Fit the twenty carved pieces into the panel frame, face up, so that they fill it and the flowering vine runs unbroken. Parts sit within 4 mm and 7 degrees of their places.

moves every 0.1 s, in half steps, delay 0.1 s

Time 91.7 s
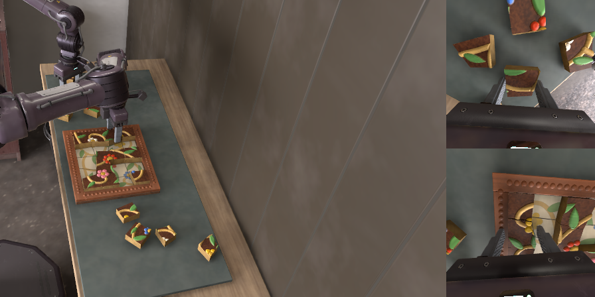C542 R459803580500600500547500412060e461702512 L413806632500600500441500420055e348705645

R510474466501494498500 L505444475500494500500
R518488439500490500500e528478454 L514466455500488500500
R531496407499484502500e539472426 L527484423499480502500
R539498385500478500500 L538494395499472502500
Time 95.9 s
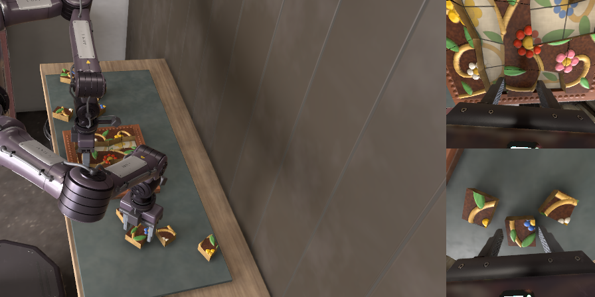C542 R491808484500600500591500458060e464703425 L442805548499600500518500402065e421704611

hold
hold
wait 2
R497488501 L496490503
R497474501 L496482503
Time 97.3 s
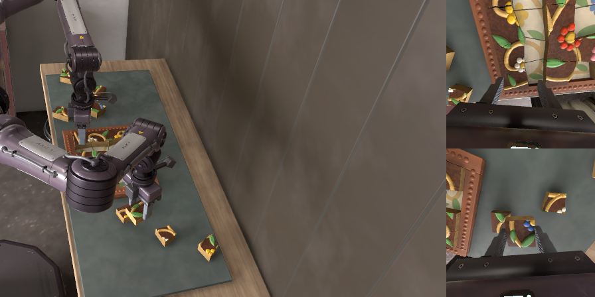C542 R490794495500600500565500424052e466699429 L435798571500600500512500401064e406698627

R486498579500584500500e531494572 L451498628500512500500e377494564
R485500576500584500500e527494575 L453500629500510500500e370500551
R485498576501582498500e523498574 L454500628500510500500
R485498576501582498500e518494574 L456498629502510501500
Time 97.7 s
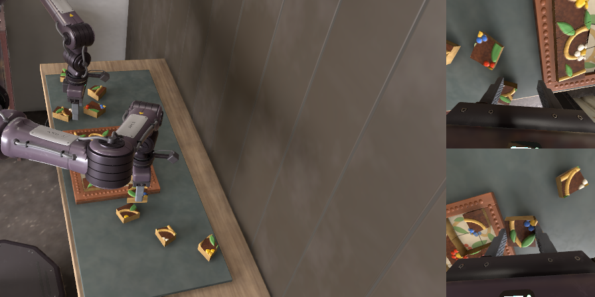C542 R487794513500600500509500400052e472698444 L425798599500600499504499400064e378697642

R487498577501584498500e515500575 L455498630503512499500
R488498576500584500500e511496579 L454500628501512498500e392528501
R486498575502582501500e506498579 L454500628502512501500e409532495
R488498576503582499500e501500576 L455500626502510501500e434524491
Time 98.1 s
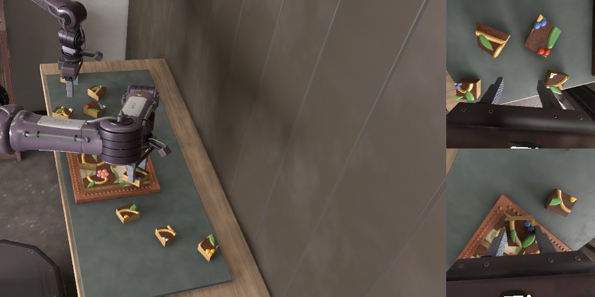C542 R484794530500600500449500414052e476697460 L415798628501600499495499400064e351701645

R488504571503578499500e497504579 L459502619502510501500
R488508562500570500500e496512569 L462508605502510501500
R491512545500554500500 L470512577502508501500
R494514527502534501500 L483514548
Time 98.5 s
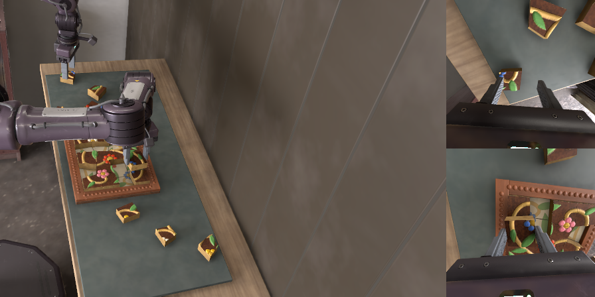C542 R481795546501600500411500454052e475698475 L406800653500600499488499401064e339705643

R499508511503518499500 L493508521501502498500
R500502500 L498502503
L499498497
L499498497502500501500
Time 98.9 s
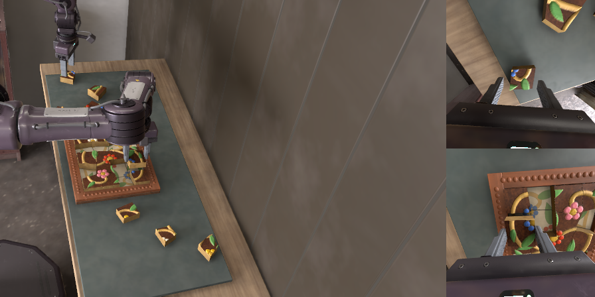C542 R481797548501600501406501465052e475701479 L405802658500600499487500401064e338706643

hold
hold
hold
hold
R498498495 L498496495
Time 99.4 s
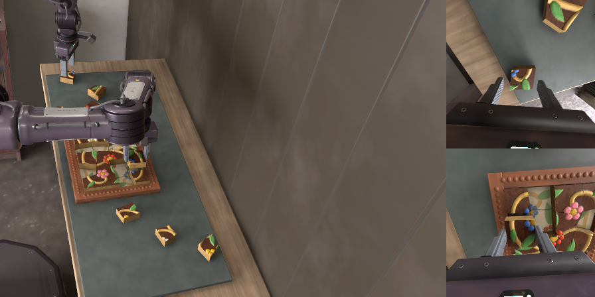C542 R481797548501600501407501464052e475701479 L405802658500600500487500401064e338705643

R499500493 L499496493
R499500493
hold
hold
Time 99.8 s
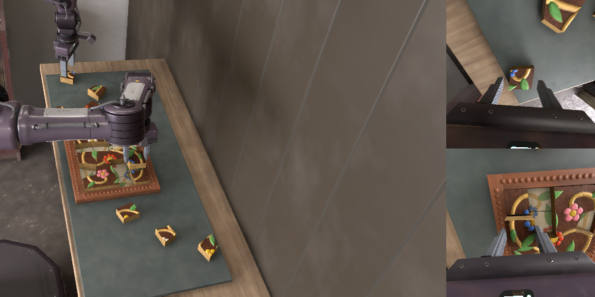C542 R481798548501600501407501464052e475701478 L405802657500600500487500401064e338706643

hold
R499500497
R499502497500502500500 L498498495500502500500
R499508497 L498502495
R499512497500500500500 L500506496500504500500
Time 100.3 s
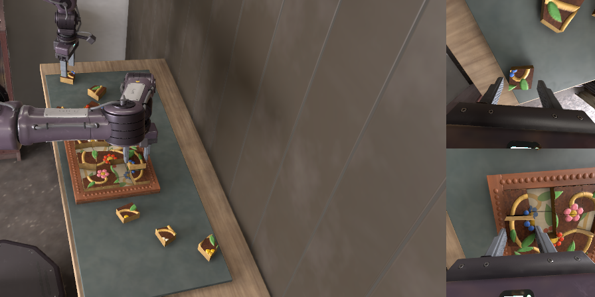C542 R481798548501600500406501465052e475701478 L405802657500600500486500401064e338706643

R499516497 L499514497
R499518497 L497520496
R501520498 L497520496
R501522498500500500510 L499514497501500498474
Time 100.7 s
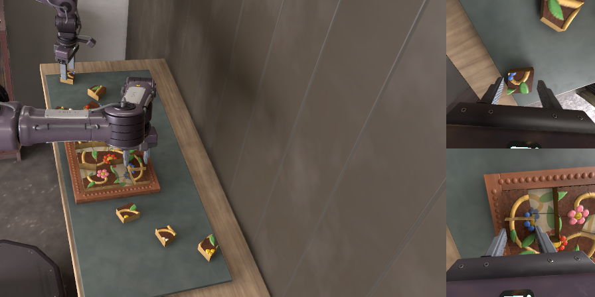C542 R482802548501600500406501465052e475703479 L405806657500600500484500401064e339706643

R501516498 L498508499
L497504498500500500500
hold
hold
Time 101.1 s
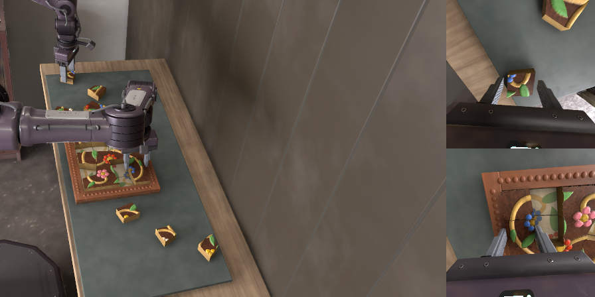C542 R482805548501600500406501465059e475705480 L405808657500600500484500401059e340706643

hold
hold
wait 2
R498490499 L499486497
R499482497 L499472497
